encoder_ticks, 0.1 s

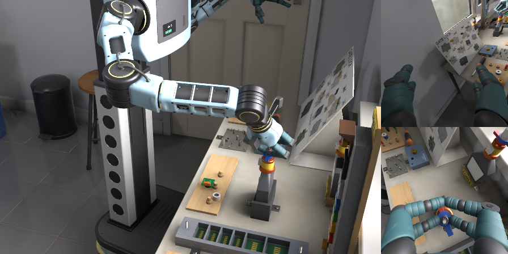R joints 65 54 -66 75 -74 73 -156, 562 -250 181, 11 55 -83, 98 -19 1, 0, tips 19 -7 109, 19 7 109, -19 15 110, -19 -15 110. L joints -35 25 81 116 112 -88 15, 286 498 323, 84 -40 -36, -52 -78 -35, 112, tips 19 66 131, 19 -66 131, -19 -66 131, -19 66 131. Torso joints 706. Base. Camera 854 -1223 834, -42 75 -51, 88 48 0
2786,2663,1292,2906,1208,2874,274,0,19,-7,109,19,7,109,-19,15,110,-19,-15,110,1646,2334,2973,3373,3323,1042,2220,112,19,66,131,19,-66,131,-19,-66,131,-19,66,131,706,0,0,2048

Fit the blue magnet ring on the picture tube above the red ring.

2783,2662,1292,2904,1207,2872,272,0,19,-5,108,19,5,108,-19,10,107,-19,-10,107,1646,2334,2973,3373,3323,1042,2220,112,19,66,131,19,-66,131,-19,-66,131,-19,66,131,706,0,0,2048
